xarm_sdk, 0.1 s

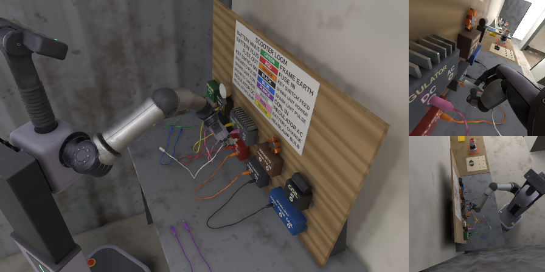R 546 -393 194, 40 -34 -85, -65 -76 0, 2, tips 15 27 90, 15 47 92, 5 38 54, -8 36 48. Base. Camera -340 -833 1062, 64 41 -65, 54 -84 0
arm.set_servo_cartesian([545.9, -393.0, 193.6, -179.9, -31.4, -40.3])
arm.set_gripper_position(24)
arm.move_thumb(15.0, 27.5, 90.3)
arm.move_index(15.4, 46.8, 92.0)
arm.move_middle(5.4, 37.9, 53.7)
arm.move_ring(-8.4, 36.0, 47.8)
base.move(0.0, 0.0, 0.0)

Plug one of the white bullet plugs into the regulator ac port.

arm.set_servo_cartesian([549.7, -396.5, 193.7, -179.9, -31.8, -40.0])
arm.set_gripper_position(0)
arm.move_thumb(14.9, 32.0, 88.7)
arm.move_index(16.4, 40.9, 89.0)
arm.move_middle(5.4, 37.8, 52.9)
arm.move_ring(-8.4, 36.4, 47.4)
base.move(0.1, 0.0, 0.0)
